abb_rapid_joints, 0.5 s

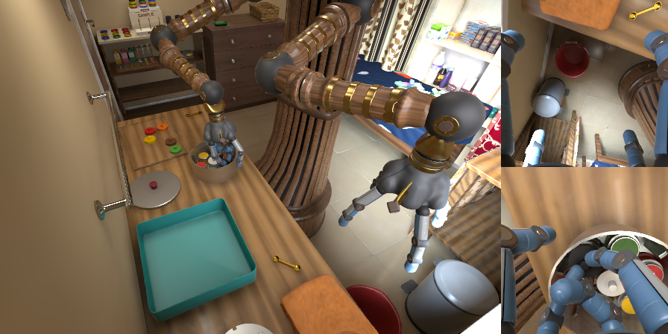R joints 29 69 -106 109 65 -72 163, 539 53 77, 0 18 -98, 21 -96 -18, 19, tips 0 -64 179, 15 0 179, 0 -26 113, -15 0 178. L joints -2 77 81 95 -77 -100 44, 557 675 283, 0 0 -100, 70 -71 0, 195, tips 0 110 179, 110 0 179, 0 -110 179, -110 0 179. Torso joints 383. Base. Camera 1065 709 798, -53 -52 -67, -71 71 1
T_ROB_R: MoveAbsJ [28.5,68.7,-106.1,108.9,65.2,-72.0,162.9], vmax, fine, tool0;
T_ROB_R: g_MoveTo 19.0;
T_ROB_R: Set_thumb [0.0,-64.4,179.2];
T_ROB_R: Set_index [14.6,-0.1,179.0];
T_ROB_R: Set_middle [0.0,-25.8,113.1];
T_ROB_R: Set_ring [-14.9,0.1,178.4];
T_ROB_L: MoveAbsJ [-2.2,76.8,80.9,95.3,-77.5,-100.0,43.7], vmax, fine, tool0;
T_ROB_L: g_MoveTo 195.4;
T_ROB_L: Set_thumb [0.0,109.7,178.9];
T_ROB_L: Set_index [109.8,0.0,178.8];
T_ROB_L: Set_middle [0.0,-109.8,178.8];
T_ROB_L: Set_ring [-109.8,0.0,178.8];
Set_torso [383.1];
Set_base [0.0,0.0,0.0];

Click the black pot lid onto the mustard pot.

T_ROB_R: MoveAbsJ [28.7,66.9,-107.4,107.1,63.4,-70.7,161.9], vmax, fine, tool0;
T_ROB_R: g_MoveTo 19.1;
T_ROB_R: Set_thumb [0.0,-64.5,179.2];
T_ROB_R: Set_index [15.4,-0.2,178.8];
T_ROB_R: Set_middle [0.0,-25.7,113.1];
T_ROB_R: Set_ring [-15.5,0.0,179.9];
T_ROB_L: MoveAbsJ [-2.1,76.8,80.8,95.1,-77.5,-100.0,43.9], vmax, fine, tool0;
